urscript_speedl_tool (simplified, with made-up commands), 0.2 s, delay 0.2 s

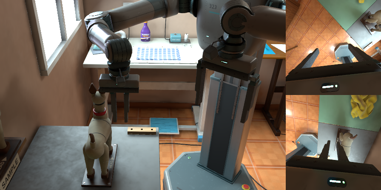R -80 615 842, -1 100 0, -100 -1 2, 27. L 218 462 679, 0 100 0, -77 0 64, 128. Base. Camera 920, 0 52 85, 100 0 0

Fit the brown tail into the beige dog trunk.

right: speedl(in_tool([-0.002, -0.013, 0.024, 0.00, 0.00, 0.00]), a=5)
right: rq_move(200)
left: speedl(in_tool([0.000, 0.000, 0.000, 0.00, 0.00, 0.00]), a=5)
left: rq_move(0)
set_base([0.000, 0.000, 0.00])
